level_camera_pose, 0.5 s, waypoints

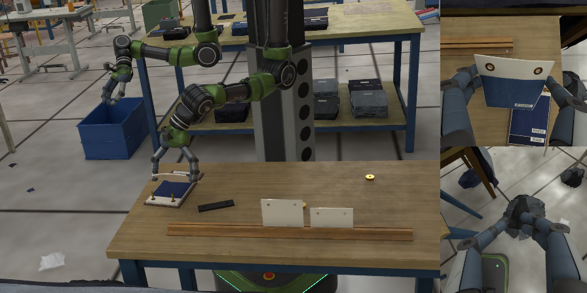R -505 637 1817, -47 74 -47, -70 0 71, 24, tips 0 -21 145, 12 20 147, -12 20 147. L -217 698 1269, -12 87 -48, -96 3 29, 105, tips 0 61 145, 12 -61 147, -12 -61 146. Base. Camera 1670, -5 44 90, 99 12 0
R374659704453574453430500571024t500500500i500500500m500500500 L446674567488587452404503529105t500500500i500500500m500500500 B500500500

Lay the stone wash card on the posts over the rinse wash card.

L437688587496599485406501534102t500499500i500502500m500501500 B499501500
